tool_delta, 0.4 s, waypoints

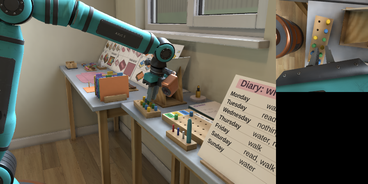R 55 334 1053, -19 96 20, 73 0 68, 20. Camera 404, 0 28 96, 100 2 0

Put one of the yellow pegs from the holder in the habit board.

R495500525
